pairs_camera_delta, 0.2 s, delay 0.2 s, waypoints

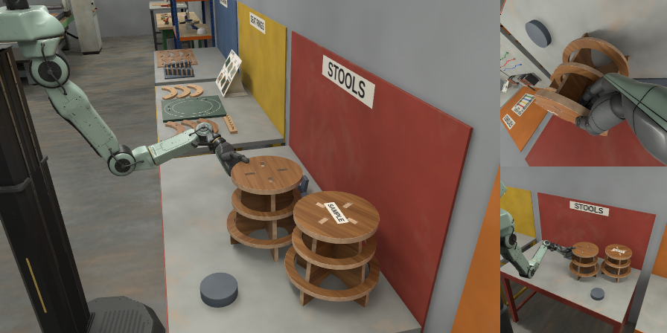R -13 -6 1509, 65 3 -76, 27 93 27, 14, tips 19 41 148, 31 74 150, 8 75 149, -13 52 67. Base. Camera 976, -2 -89 -46

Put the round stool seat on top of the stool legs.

position x=-1 y=-1 z=-1 rotation rx=-0.6 ry=+0.4 rz=-0.6 grip=-14 thumb thumb_x=+2 thumb_y=+25 thumb_z=-10 index index_x=-2 index_y=-12 index_z=-4 middle middle_x=+0 middle_y=-9 middle_z=-3 ring ring_x=+0 ring_y=+0 ring_z=+0 | base forward=+0 left=+0 turn_left=+0.0
